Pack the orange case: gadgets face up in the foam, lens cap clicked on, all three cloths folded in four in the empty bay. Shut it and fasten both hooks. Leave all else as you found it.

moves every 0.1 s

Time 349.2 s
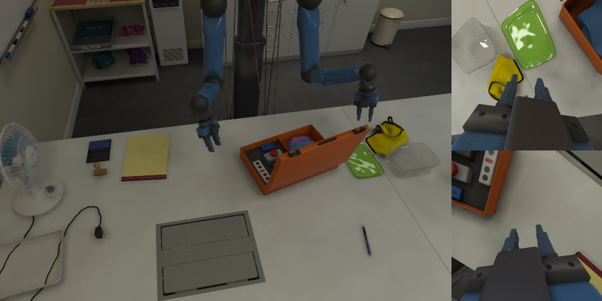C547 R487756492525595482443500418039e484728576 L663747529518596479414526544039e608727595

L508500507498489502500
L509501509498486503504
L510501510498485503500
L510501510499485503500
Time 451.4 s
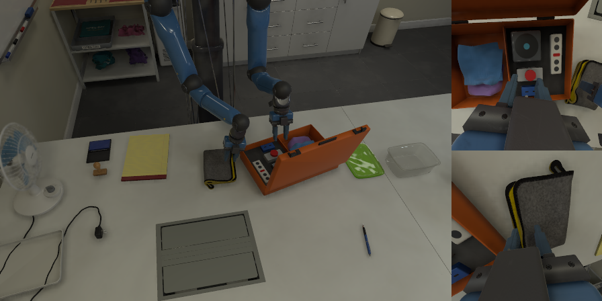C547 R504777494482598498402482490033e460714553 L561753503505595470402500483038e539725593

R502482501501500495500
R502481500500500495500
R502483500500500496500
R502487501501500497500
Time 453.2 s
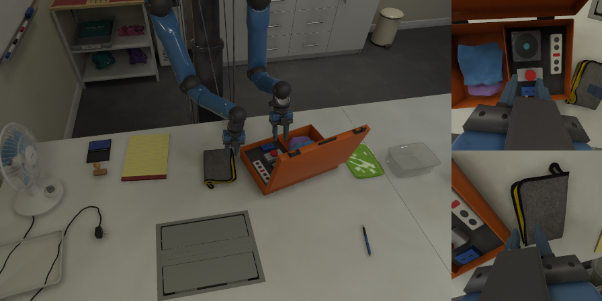C547 R505768494489599499401489489033e458715554 L561753503505595470402500483038e539725593

R494502499500500497506 L507499504500502499500
R487504498500501494511 L514499509500504498496
R479505498501501491500 L521499514500507497500
R474507497501501489516 L528498518501509496493
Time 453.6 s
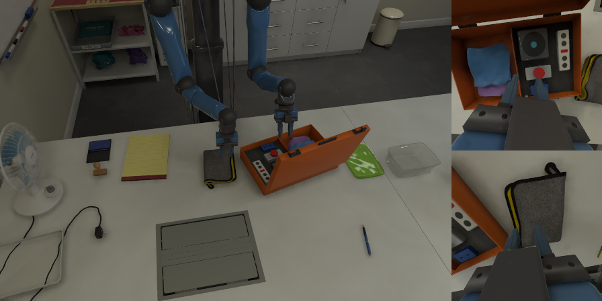C547 R498770493500600500400500490040e452718557 L569753507506595470400503491031e539725595

R473508497501501488500 L531498519501509496500
R473508497501501488504 L530498519501509496500
R474508497501501488500 L530498519501510495500
R475508497500501489500 L531499519502510495500
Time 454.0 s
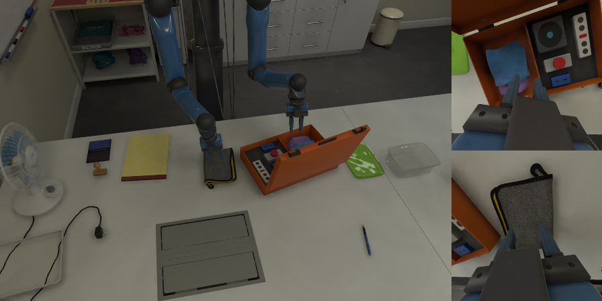C547 R486774492518598501402519492051e441721562 L583752516508595470401510506031e539725597

R478508497500500491500 L531499519502511495500
R481509498501500491503 L531499519501512494500
R483509499501500492500 L531499519502512494500
R484509499500500493500 L530500518502512495500
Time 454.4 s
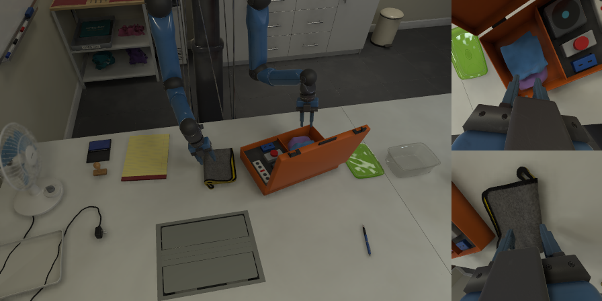C547 R478778491531595502405531492054e436723566 L596751524510595471405517525031e541725597

R489511499500500495500 L525500515502510496500
R494512499500500497500 L519500512501508496500
R499513500500500498500 L515500510501506496500
R502513500 L512500508501505497500
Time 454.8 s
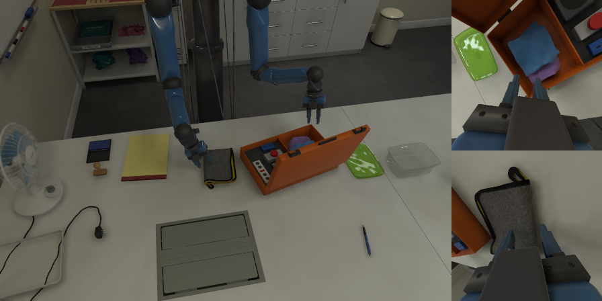C547 R476784491536593502407536492054e434723567 L605752530511595471409522536031e543725597

R502511500 L510500506501504498500
R502507500 L507500504
R501503500
R500501500
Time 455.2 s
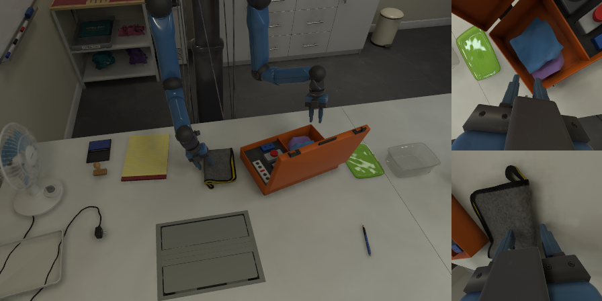C547 R476786491536593502407536492054e435723566 L607752531512595471410522539031e544725597

L500499500
L500499500500501500500
hold
hold
R501502500
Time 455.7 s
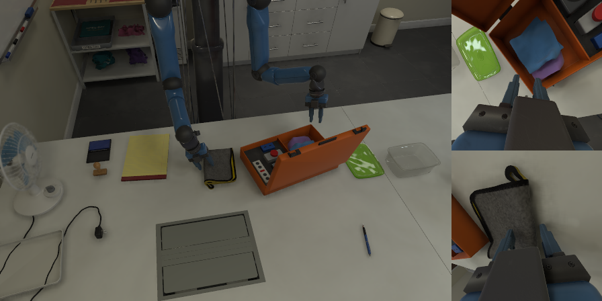C547 R476787491536593502407536492054e435723566 L607752531511595471411522539031e544725596

R502505500
R503506500
R503505501
R503505501
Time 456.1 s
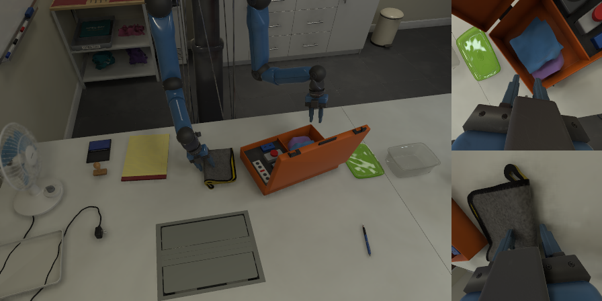C547 R478789491536593502407536492054e435723566 L607752531511595471411522539031e544725596

R502506500
hold
R501503500500500500495
R502503500500500498500
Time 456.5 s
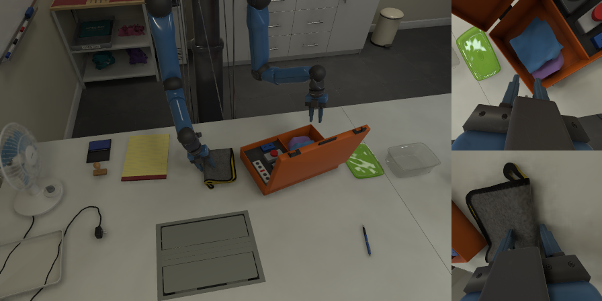C547 R478790491535594502407535492054e435723565 L607751531511595471411523539031e544725596

R502503500501500495490
R503503500500500494500
R504501500500500493494
R505502500500500493500
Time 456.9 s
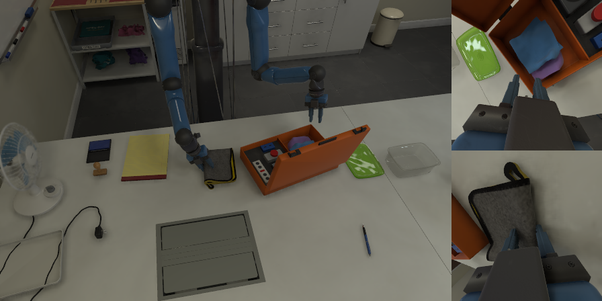C547 R478790491542591503409542493039e434723565 L607751531511595471411523539031e544725596

R504502499500500493494
R504502500500500493500
R503501500500500493496
R502502500500500492500
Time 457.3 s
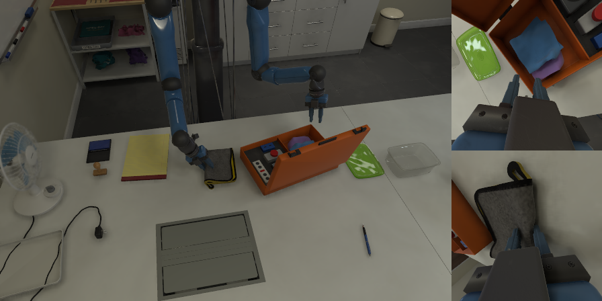C547 R479790491550587504414550493029e434723565 L607751531511595471411523539031e544725596

R501501499500500492496
R502502499500500493500
R503501499500500494490
R503502499500500495490
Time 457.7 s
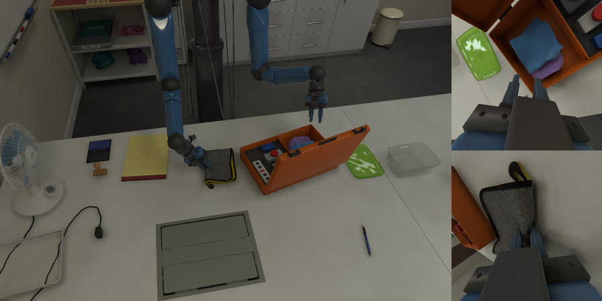C547 R480790491559581504419559493016e433723565 L607751531511595471411523539031e544725596

R501500500500500497492
R500499501500500499492
R500499501500500499495
R500500500500500499495
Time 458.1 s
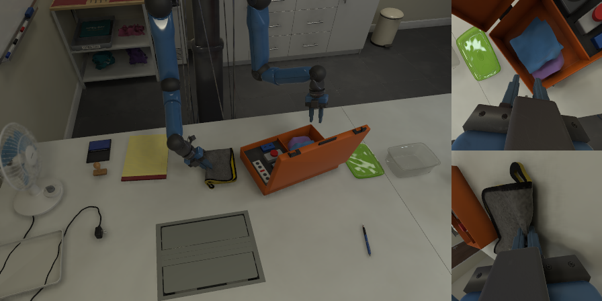C547 R480790491561579505421561493010e433723565 L607752531511595471411522539031e544725596

R500500500500500500495
R500500500
hold
hold
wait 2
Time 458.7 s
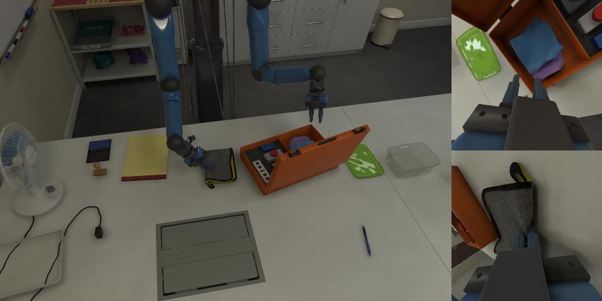C547 R480790491561579504421561493010e433723565 L607752531511595471411522539031e544725596

hold
hold
R501495500
R502489501
R503483501
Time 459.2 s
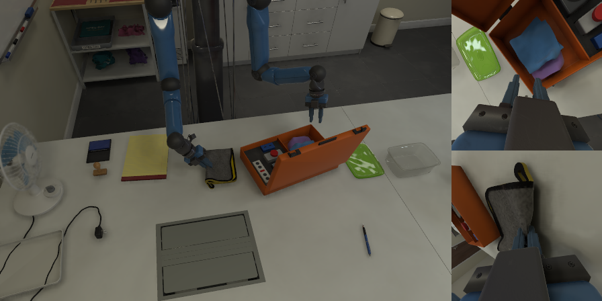C547 R480787491561579504421561493010e433723566 L607752531511595471411522539031e544725596

R504478501
R506476501500500501500
R509477501500500503500
R510479501500500505500
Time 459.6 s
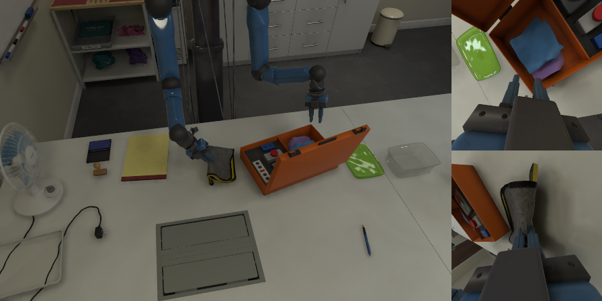C547 R483778492559581504419559493010e433723567 L607752531511595471411522539031e544725596

R511480500500500505500
R513481500499500506500
R514482501499500507500
R515483502500500507500
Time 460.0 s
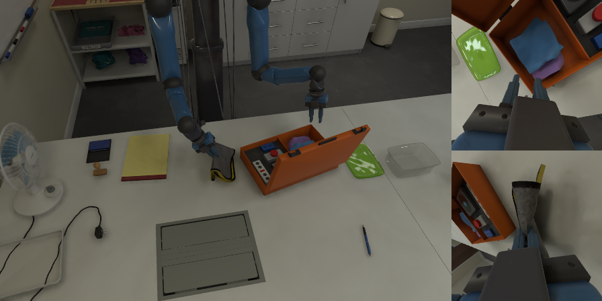C547 R489768492550587503414550493010e435723566 L607752531511595471411522539031e544725596

R515485502500500508500
R512488502500500507500
R509491501500500504500
R505495500500500502500
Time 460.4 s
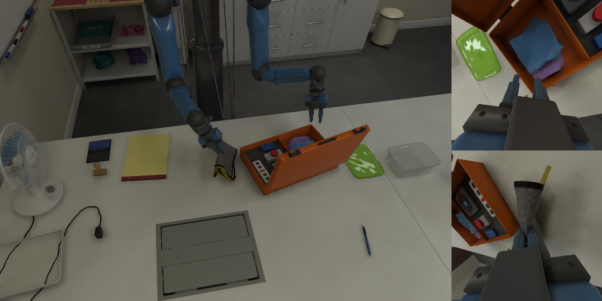C547 R494764493543590503410543493010e438722564 L607752531511595471411522539031e544725596

R501498500
hold
R499500500499500501500
hold
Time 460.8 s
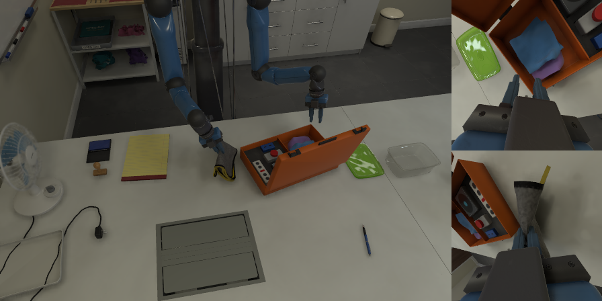C547 R494764493542591503410542493010e439722564 L607752531511595471411522539031e544725596

R500500501500500501500
hold
hold
hold
R502495500499500502500
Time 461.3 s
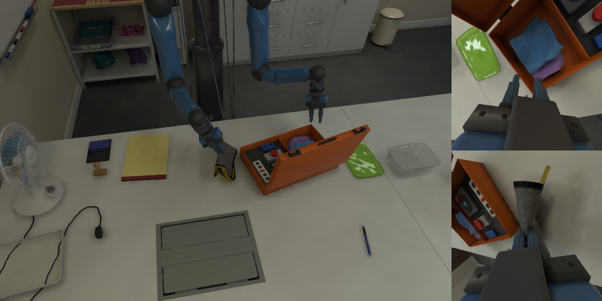C547 R495764493542591503410542493010e439722564 L607752531511595471411522539031e544725596

R506491500499500503500
R510486501498500505500
R511482501497500506500
R511479501497499506500
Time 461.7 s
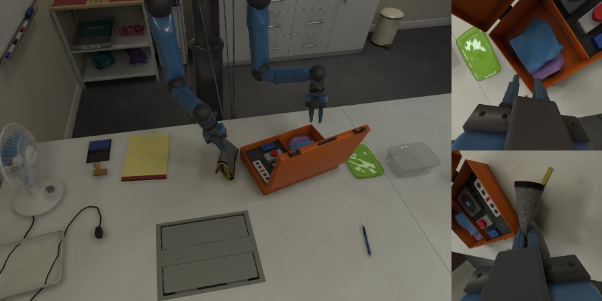C547 R498759493538593500408538492010e441722562 L607752531511595471411522539031e544725596

R510479500497498505500
R508478500497498505500
R506477499496497505500
R506477499496497505500
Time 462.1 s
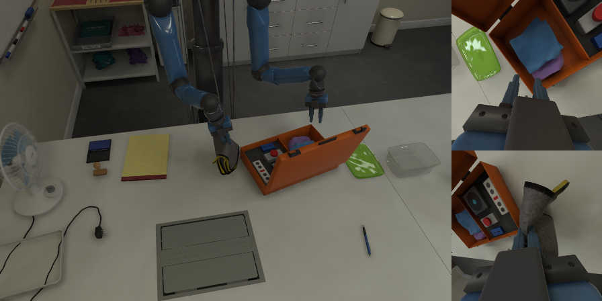C547 R502748493530595496405529487010e445720559 L607752531511595471411522539031e544725596

R507476499496497504500
R506476499496497505500
R506477499496497505500
R505482500497498504500
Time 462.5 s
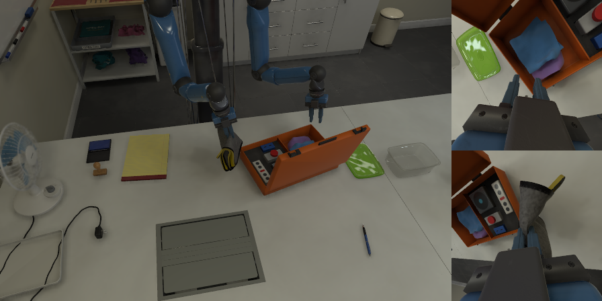C547 R505738492524597491404522482009e450718556 L607752531511595471411522539031e544725596

R504487500498498502500
R501493500
hold
hold
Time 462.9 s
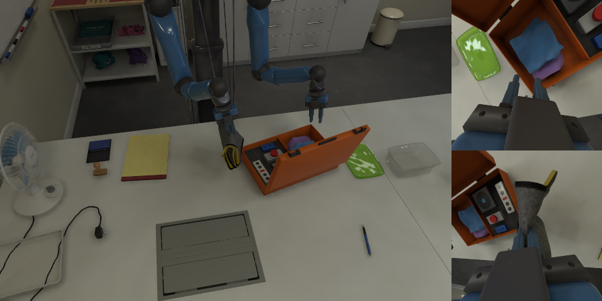C547 R506734492523597490404521480009e452717554 L607752531511595471411522539031e544725596

R500500500
hold
hold
hold
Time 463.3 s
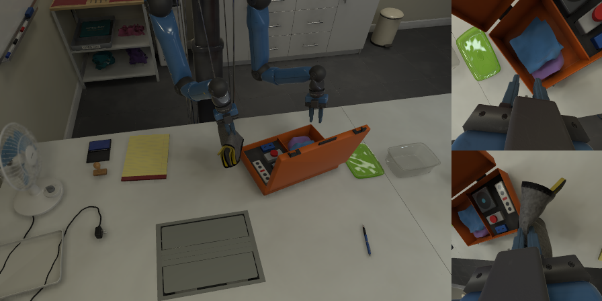C547 R506734492523597490404521480009e452717554 L607752531511595471411522539031e544725596

hold
hold
hold
hold
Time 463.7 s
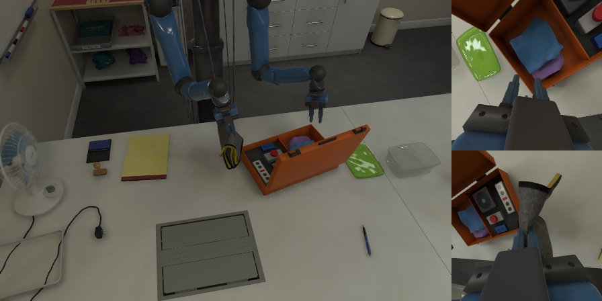C547 R506734492523597490404521480009e452717554 L607752531511595471411522539031e544725596

hold
hold
hold
hold
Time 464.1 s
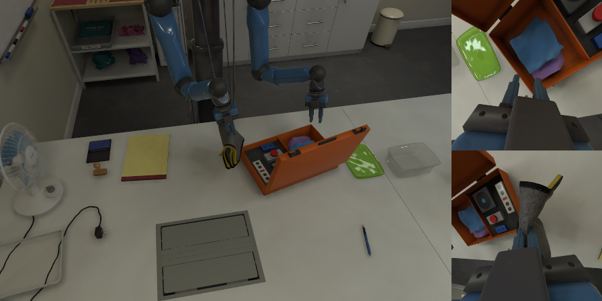C547 R506734492523597490404521480009e452717554 L607752531511595471411522539031e544725596

hold
hold
hold
hold
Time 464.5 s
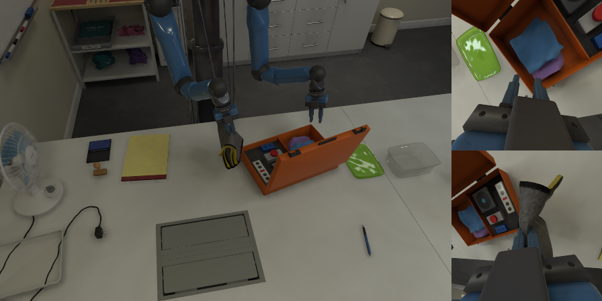C547 R506734492523597490404521480009e452717554 L607752531511595471411522539031e544725596

hold
hold
hold
hold
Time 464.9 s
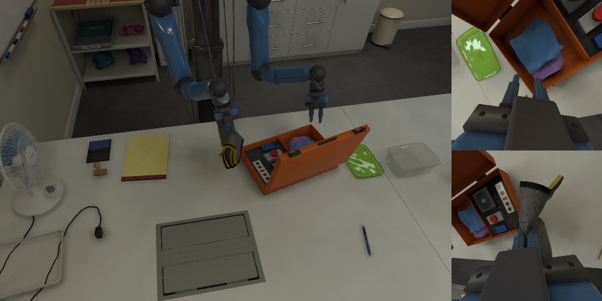C547 R506734492523597490404521480009e452717554 L607752531511595471411522539031e544725596

hold
hold
hold
hold
